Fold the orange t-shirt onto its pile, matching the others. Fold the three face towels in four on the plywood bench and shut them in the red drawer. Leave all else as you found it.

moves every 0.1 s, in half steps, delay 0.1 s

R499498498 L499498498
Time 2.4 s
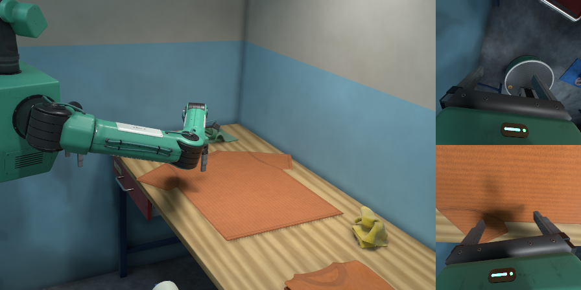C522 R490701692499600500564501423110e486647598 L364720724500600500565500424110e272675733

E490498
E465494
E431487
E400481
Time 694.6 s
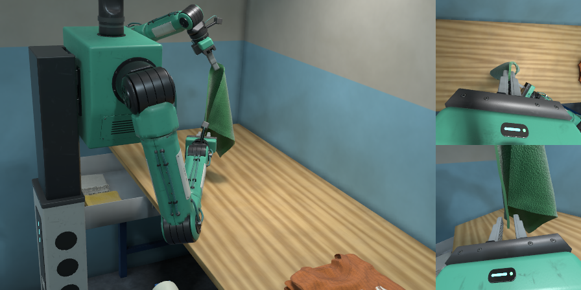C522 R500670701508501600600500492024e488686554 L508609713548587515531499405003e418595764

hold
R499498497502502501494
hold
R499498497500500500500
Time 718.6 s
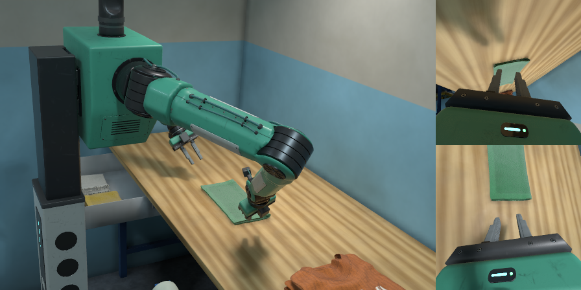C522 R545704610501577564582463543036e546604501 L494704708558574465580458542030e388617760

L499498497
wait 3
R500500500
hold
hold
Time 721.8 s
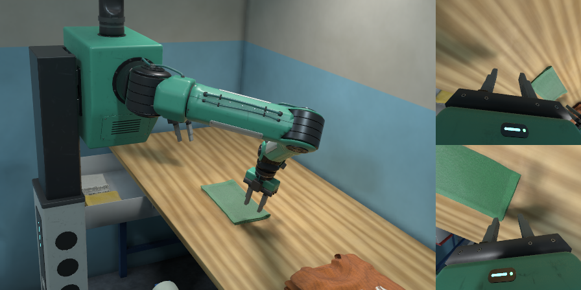C522 R545707627482598510580521444042e561605541 L479694739523597488583474451049e383602762

R499520515497534494500e501510523 L484492530505534507500
R498520512495532493500e500514525 L486492531506534506503
R496518512495532493500e499516527 L485492528506536506500
R496518512496532495500e499516527 L485492528505536507500
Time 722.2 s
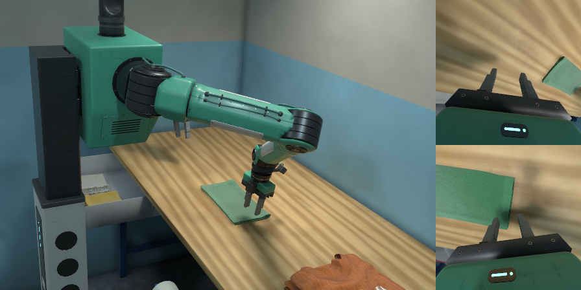C522 R545712630489599510565515425042e562607547 L476693746515598487568480430052e383601762

R498520512496534495500 L486492531505534507500
R498518512497532494500 L487494527506532506500
R499510506498518495500 L491494516504520502500
R497504501499506497500
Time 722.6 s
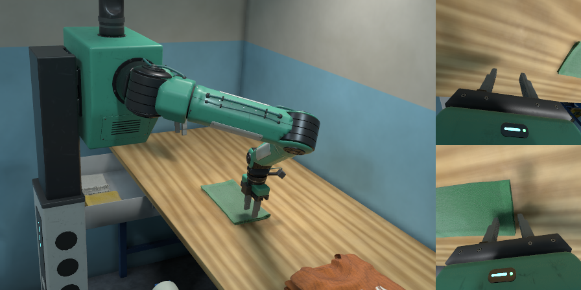C522 R544717634495599509545510411042e561610551 L473692752507599488549486414052e383600762

hold
R499498497
L499498497
hold
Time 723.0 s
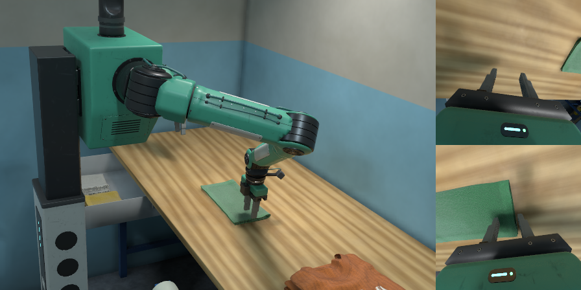C522 R544717634496600508543509410042e561611552 L473692753507599488546486412052e383600762

R500498496 L499498497
L500498496
hold
hold
hold
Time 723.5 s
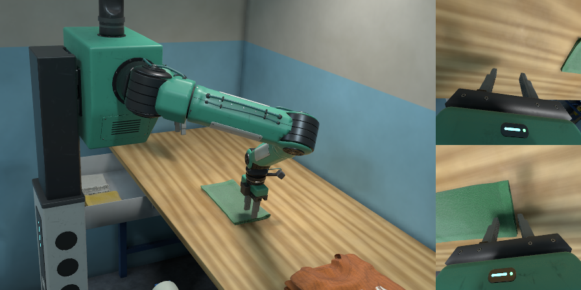C522 R544717634496600508543509410042e561611552 L473692753507599488546486413052e383600762

R499512497
R499526497
R499532497
R501528498
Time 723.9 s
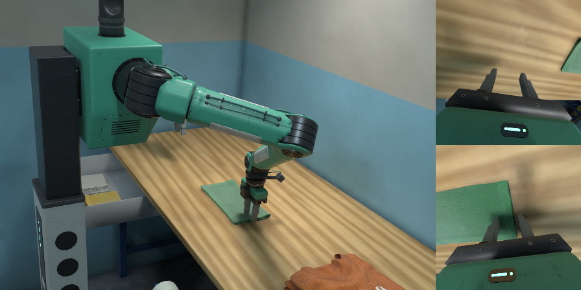C522 R544721634496600508543509410042e561613552 L473692753507599488546486413052e383600762

R499518497
hold
hold
hold
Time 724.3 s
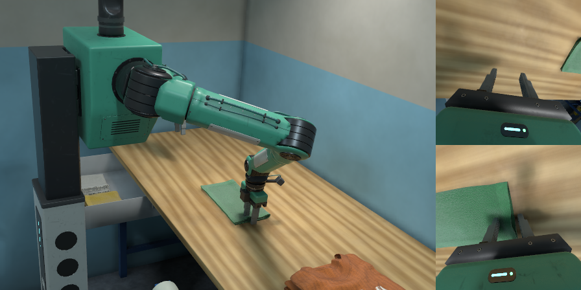C522 R544723634496600509543510410042e560615553 L473692753507599488546486413052e383600762

R498506499499500502497
R497506501500500500492
R496504503502500501500
R497506501502500501496
R497506501
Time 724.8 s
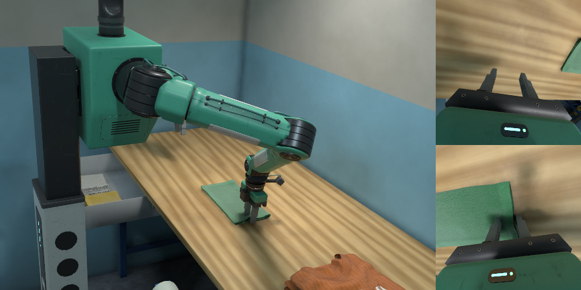C522 R544723634495599510543511410034e560615553 L473692753507599488546486413052e383600762

R497506501502500501495
R496506503
R496506500502500501496
R495506502504500502500e499502502
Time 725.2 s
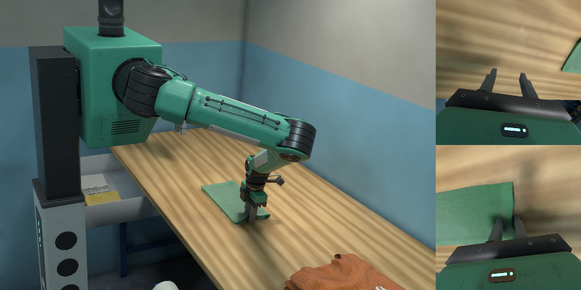C522 R544723635494599512543513410025e560616552 L473692753507599488546486413052e383600762

R495506502505500503496e499502502
R496506503505500503500
R497506501505500503495
R495506502
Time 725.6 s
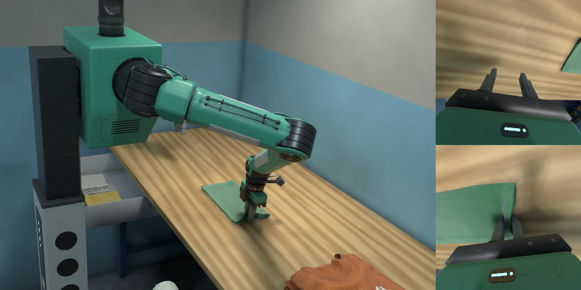C522 R543723636493599515542517411017e560615552 L473692753507599488546486413052e383600762

R496506500502500501497
R495506502
R496504503500500500495
R497504501500500500495
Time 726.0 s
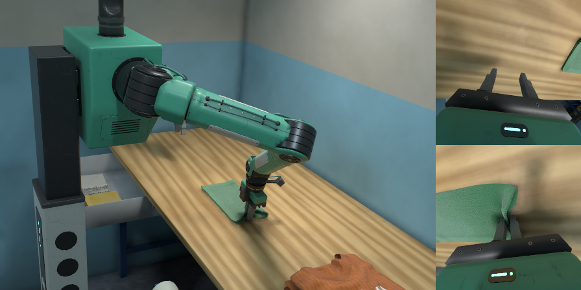C522 R543723637492598517542519411009e560616551 L473692753507599488546486413052e383600762

R496506498
hold
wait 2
R496494503498500499500
R493482508496500498500
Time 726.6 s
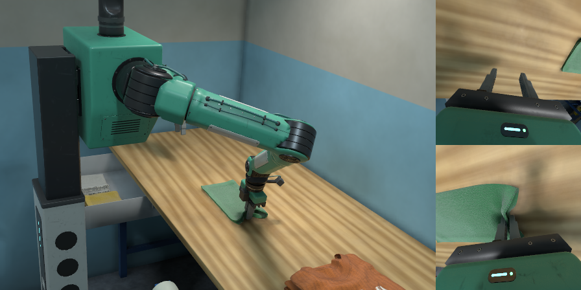C522 R543723638492598517542519411006e560616551 L473692753507599488546486413052e383600762

R492472511495500497500
R492468511495500497500
R493468512496500498500
R493470512496500498500
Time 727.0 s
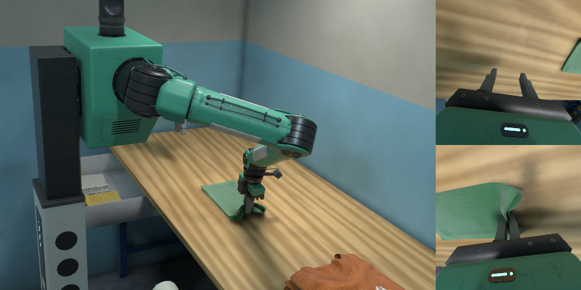C522 R541717640494599514542515411006e560614554 L473692753507599488547486413052e383600762

R490472518492500498500e503482536
R488472523488500496500e502482547
R486474526489500494500e500484550
R486474526489500494500
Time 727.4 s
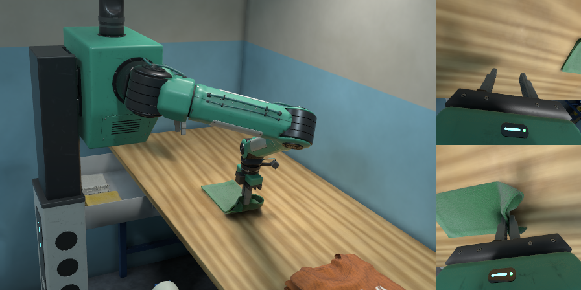C522 R539712645496600508543509410006e561610561 L473692753507599488546486413052e383600762

R487472525489500494500
R488474523489500494500
R492484514493500496500
hold
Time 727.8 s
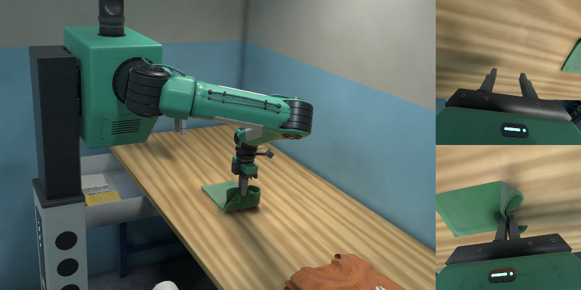C522 R536706651500600501543501410006e561607570 L473692753507599488546486413052e383600762

hold
hold
L499498497
hold
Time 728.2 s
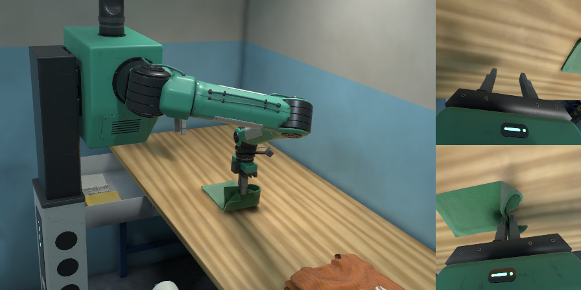C522 R536706651500600500543500410006e560607572 L473692753507599488546486413052e383600762

hold
R497500496
hold
R499498497498500499500
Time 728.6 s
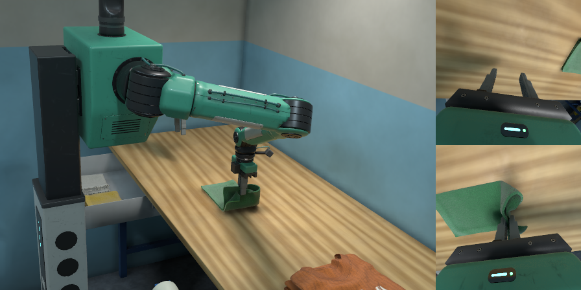C522 R536706651500600500543500410006e560607572 L473692753507599488546486413052e383600762

hold
R499498497
hold
R496496503498500499500
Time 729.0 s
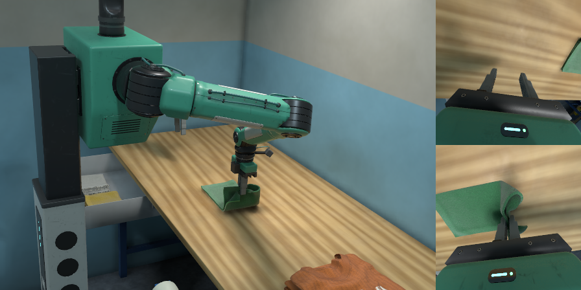C522 R536706651500600500543500410006e560607572 L473692753507599488546486413052e383600762

R491490516493500496500
R486484526488500493500
R483482532486500492500
R485482533484500491500e483490566
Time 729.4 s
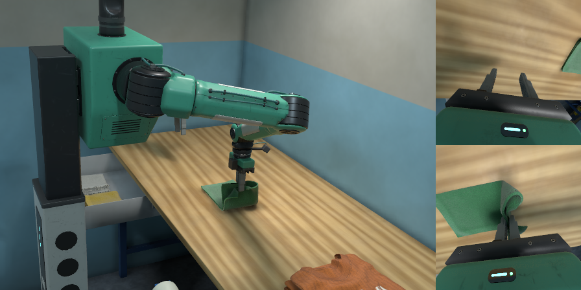C522 R534704655503600494543493410006e559606578 L473692753507599488546486413052e383600762

R486482531484500491500e481488565
R485486528486500492500e477490567
R485496528486500492500e475500564
R485502528486500492500
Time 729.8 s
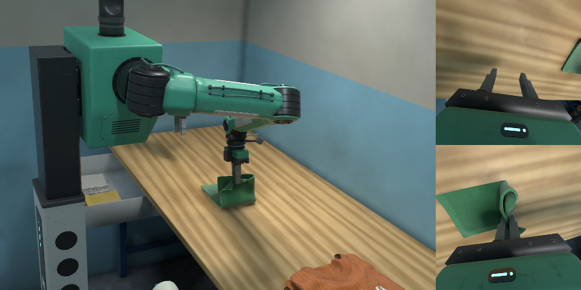C522 R531702662508598483542481411006e555604591 L473692753507599488546486413052e383600762

R485506528485500494500
R486504526485500494500
R486504526486500492500
R487506527487500491500
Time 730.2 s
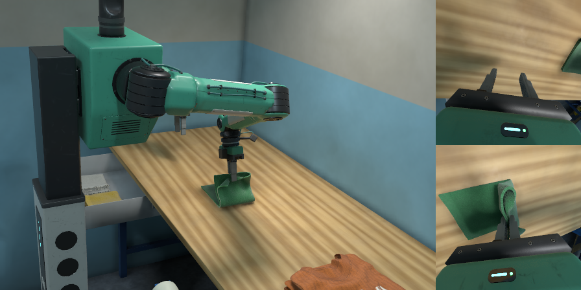C522 R527703668512595473541470414006e549606604 L473692753507599488547486413052e383600762

R487510525488500493500
R485514524488500493500
R488514523489498494500
R488514523489498494500
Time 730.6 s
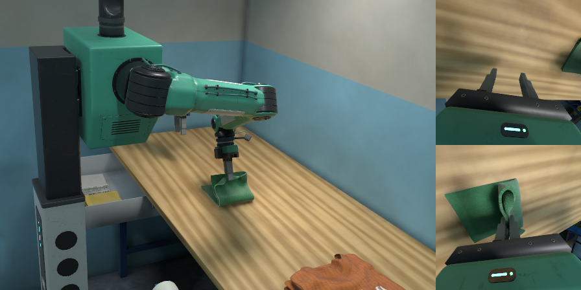C522 R524706674517592464539460417006e541610614 L473692753507599488546486413052e383600762

R488516523489500494500
R490512519489500494500
R493506510
hold
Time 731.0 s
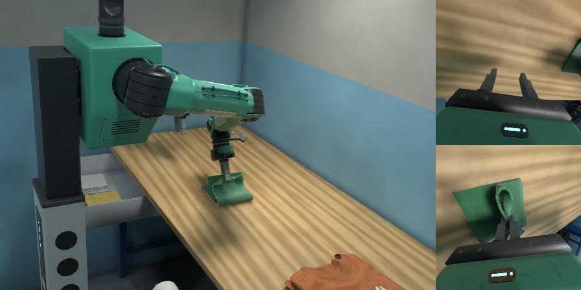C522 R522709679520588457538453421006e533615623 L473692753507599488546486413052e383600762

hold
hold
hold
hold
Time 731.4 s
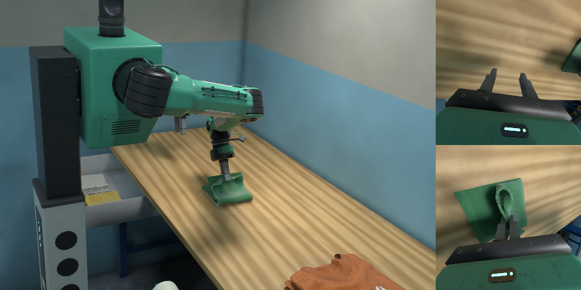C522 R522709679520588457538453420006e532615623 L473692753507599488546486413052e383600762

hold
hold
hold
Re496510500
Re498528487
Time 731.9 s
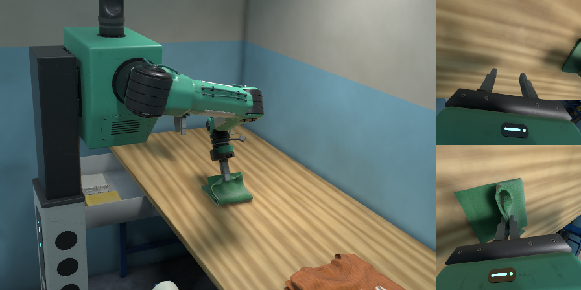C522 R522709679520588457538453420006e532615623 L473692753507599488546486413052e383600762

Re498546478
Re496554478
Re492554482
Re487556482
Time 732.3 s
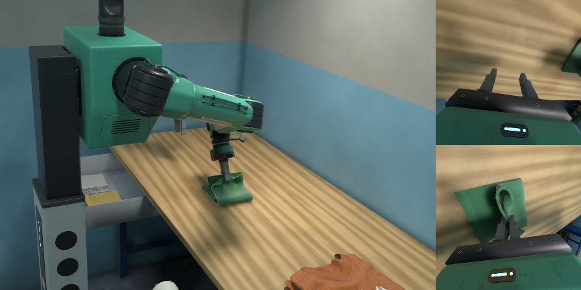C522 R522709679520588457538453420006e532623619 L473692753507599488546486413052e383600762

R497502501499500497500e480548491
R494510506496498495500e471528512
R491514513495496493500
R489514517495496493500
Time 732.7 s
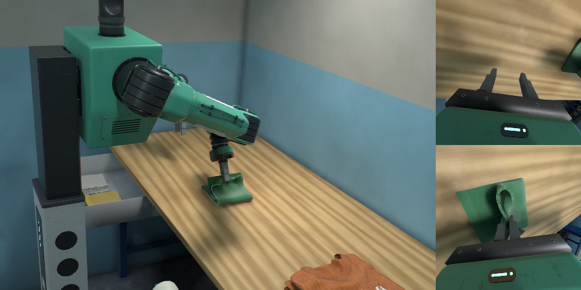C522 R522711681522587456538451421006e529632617 L473692753507599488546486413052e383600762

R490514518495498493500
R491514516495498493500
R491516516498498492500
R490516515498496492500
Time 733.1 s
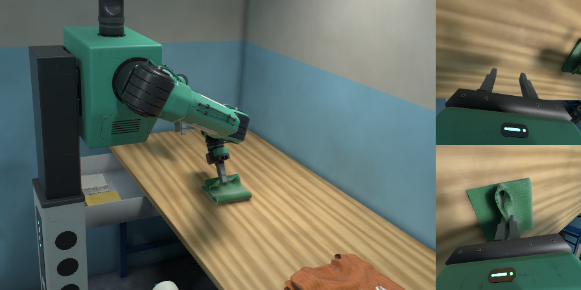C522 R520714685527584453536446424006e521634623 L473692753507599488547486413052e383600762

R492510511497498494500
R495502504
hold
hold
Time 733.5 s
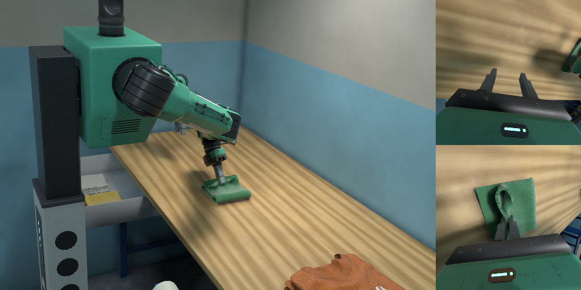C522 R519717687530583452535444425006e515635627 L473692753507599488546486413052e383600762

hold
R499498497
hold
hold
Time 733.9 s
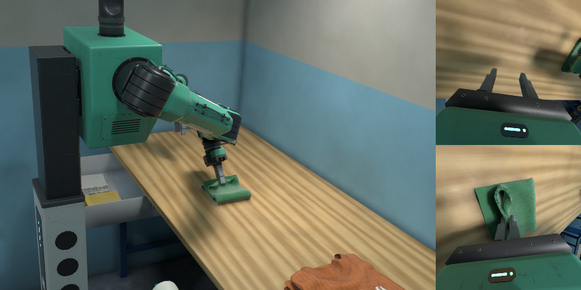C522 R519717687530583453535444425006e515635627 L473692753507599488546486413052e383600762

hold
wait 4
R499496497500500500510
R498496499500500500511
R497494501
